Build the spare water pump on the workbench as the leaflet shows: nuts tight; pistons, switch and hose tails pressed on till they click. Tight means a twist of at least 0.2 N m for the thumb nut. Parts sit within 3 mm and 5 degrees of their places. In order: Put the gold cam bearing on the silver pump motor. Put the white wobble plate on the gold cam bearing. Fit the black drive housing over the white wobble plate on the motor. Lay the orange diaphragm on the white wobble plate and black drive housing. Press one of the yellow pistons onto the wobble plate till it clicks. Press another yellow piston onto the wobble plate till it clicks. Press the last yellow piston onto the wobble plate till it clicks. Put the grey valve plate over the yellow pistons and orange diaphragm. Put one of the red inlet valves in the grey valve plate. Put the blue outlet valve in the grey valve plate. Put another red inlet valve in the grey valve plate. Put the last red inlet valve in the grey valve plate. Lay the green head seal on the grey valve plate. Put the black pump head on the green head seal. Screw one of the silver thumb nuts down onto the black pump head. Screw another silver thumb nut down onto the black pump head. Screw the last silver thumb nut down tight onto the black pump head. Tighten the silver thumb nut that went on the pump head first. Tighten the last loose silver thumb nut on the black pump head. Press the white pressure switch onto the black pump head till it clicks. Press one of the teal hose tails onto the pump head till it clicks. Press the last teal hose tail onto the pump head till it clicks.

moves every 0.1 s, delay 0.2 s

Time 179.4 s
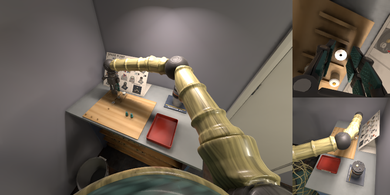C544 R436655430500600500529500596034e539571373 E487543

hold
R500500500500500500500
hold
hold
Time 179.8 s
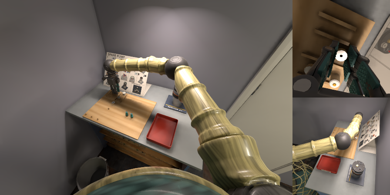C544 R436655430500600500530500595021e539571373 E487543

hold
R500493499
R500485499
R502472499e506486499
R507462498500498500500e512481499
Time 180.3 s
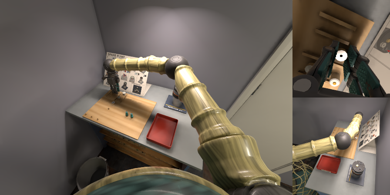C544 R436653430500600500530500595021e539571372 E487543

R524460493500491500500e530478500
R541466488499484500500e548478499
R553473486499477500500e558483498
R557478485499472500500e562487495
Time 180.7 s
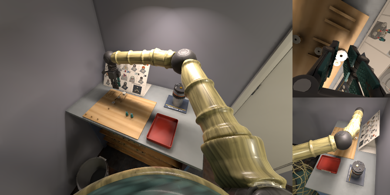C544 R443638428500600501521499598021e546563372 E487543

R558481484499468499500e562489492
R557481484499466499500e558492490
R556481484499464499500e558495487
R557481484499462500500e557497485
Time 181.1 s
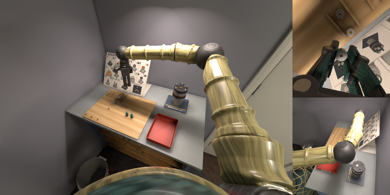C544 R467629421500600501478499598021e572556370 E487543

R558481484499460500500e556497482
R557481484499460499500e553499480
R557481484499460499500e551500478
R557481484499460499500e552501475
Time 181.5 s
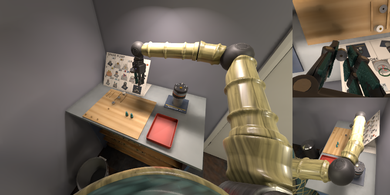C544 R492620415499600501429499571021e597554363 E487543

R557482484499461499500e550502473
R558482484499463499500e548503471
R555485484499468499500e545504470
R553488485499471499500e542506470
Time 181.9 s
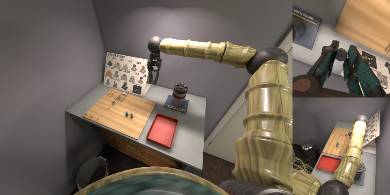C544 R516612408500600501402500520021e620554353 E487543

R550494486499474500500e537507471
R545498487499477500500e534510472
R538502489499482499500
R531503491499487499500
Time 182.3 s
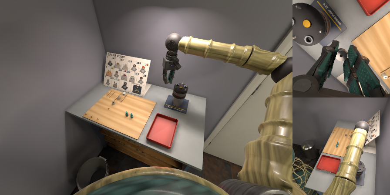C544 R539608402500600500402500479021e639557339 E487543

R521503494499492499500
R513501496500496500500
R505500498
hold
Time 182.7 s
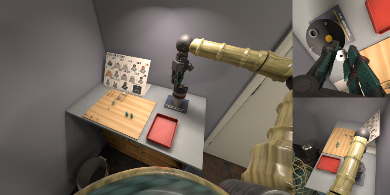C544 R551609398500600500407500462021e649560330 E487543

hold
hold
hold
R499501500500494500500
R499503500500489500500
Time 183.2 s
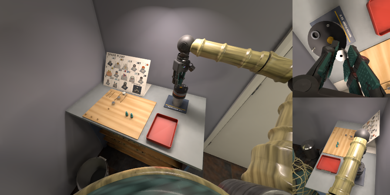C544 R552609398500600500408500462021e650560329 E487543

R499504500500486500500
R500504500500485500500
R500506499500490500500e500506501
R500508499
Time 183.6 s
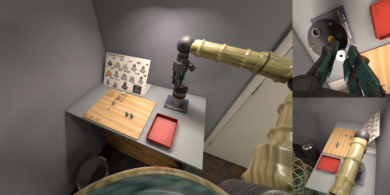C544 R551610398500600500414500450021e650560329 E487543

R499509500
R500509500
R500505500
hold
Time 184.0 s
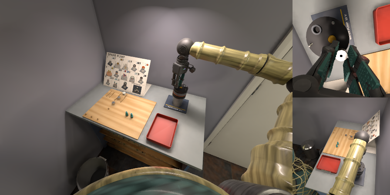C544 R551613398500600500418500442021e650562329 E487543

hold
R500501500500514499500
R500501500500528499500
R500501500500540499500e500499500
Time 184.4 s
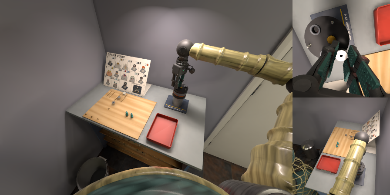C544 R551614398500600500418500442021e650563330 E487543

R501501500500547499500
R501501500500551499500e500499500
R501501500500552499500
R501501500500552499500
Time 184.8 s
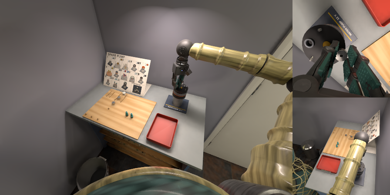C544 R551614398500600500400500493021e650561329 E487543

R500501500500551499500e500499500
R500501500500551499500
R501501500500551499500
R501501500500551499500e499497500
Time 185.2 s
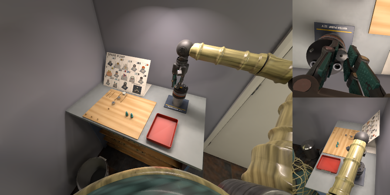C544 R551615398500600500423500564021e650561329 E487543

R501501500500552499500
R501501500500551499500e499499501
R501501500499551499500
R500501500499552500500
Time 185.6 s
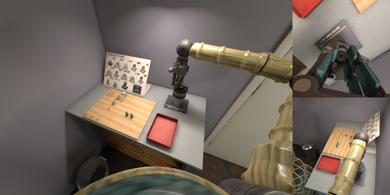C544 R551614398500600500489500599021e650559329 E487543

R500501500500552499500e500499500
R501501500500552499500
R501501500500551500500
R501501500500551499500e501499499
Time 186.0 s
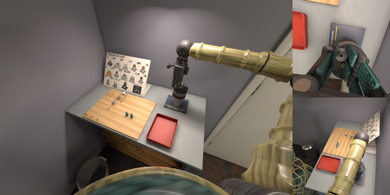C544 R551615398500600500561500580021e650558329 E487543

R501501500500552499500
R500501500500551500500
R500501500500551499500e499496500
R501501500500551499500
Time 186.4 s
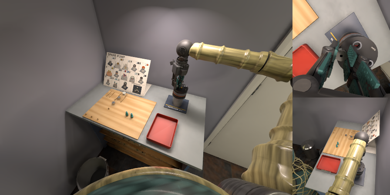C544 R551615398500600500599500516021e650557329 E487543

R501501500500551499500e499497500
R501501500500552499500
R500501500500551500500e499497500
R500501500500551499500
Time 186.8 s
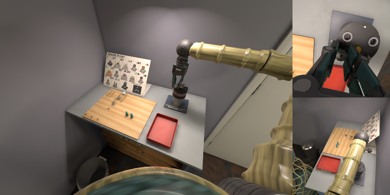C544 R551614398500600500582500443021e650555328 E487543

R500501500500551499500e500499500
R501501500500544500500
R501501500500535500510
R501501500500522499500
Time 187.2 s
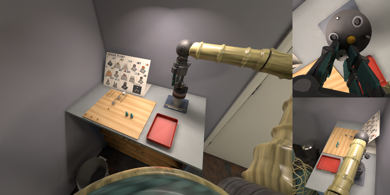C544 R551615398500600500520500402021e649554328 E487543

R500500500500509499500
hold
hold
hold
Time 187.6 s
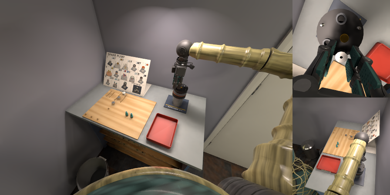C544 R552615398501600500485500401031e649553328 E487543

hold
R500500500500486500500e501503500
R499500499500471500500
R499500499500460500500e501506501
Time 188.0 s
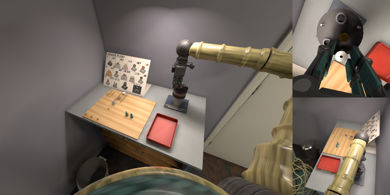C544 R552615398501600500485500401031e649553328 E487543

R499499500500453500500
R500500500499450501500
R499500500499449500500e502505500
R499500500500449500500
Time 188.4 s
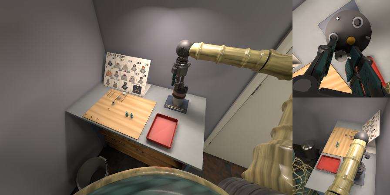C544 R552615398501600500540500408031e649555328 E487543

R499500499500450500500
R500499499500450500500e501504500
R500499499500449500500
R500500500500449500500
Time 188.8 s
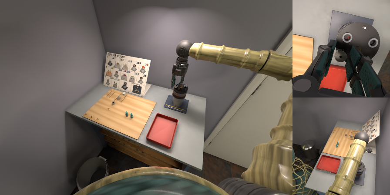C544 R551615398500600500592499461031e649556328 E487543

R499500500500449500500e501503500
R499500499500449500500
R499500499500449500500e500504501
R499499500500449500500
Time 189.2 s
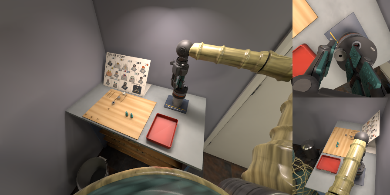C544 R552615398501600500594499535031e650557329 E487543

R500500500499449500500e500504501
R500499500499450500500
R499500500500450500500
R499499500500449501500e501504500
